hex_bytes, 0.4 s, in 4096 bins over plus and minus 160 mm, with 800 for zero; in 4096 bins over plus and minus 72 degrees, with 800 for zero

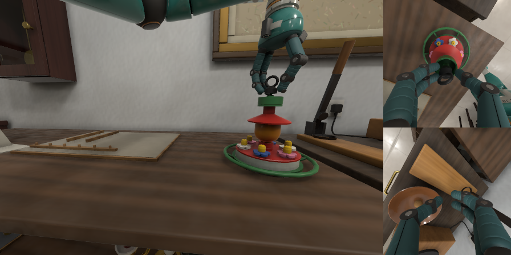R 520 -15 294, -13 92 38, -53 -39 75, 15, tips 0 -17 145, 12 16 147, -12 16 147. L 190 -43 311, -1 100 -1, 29 0 -96, 29, tips 0 24 145, 12 -22 147, -12 -22 147. Base. Head 31 10. Camera 144, 0 17 99, 100 0 0

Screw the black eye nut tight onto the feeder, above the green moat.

800800800800800800E0F80080080080080080080080080081D7F98057FA800281C5F800800800800800800800800800800800800800800
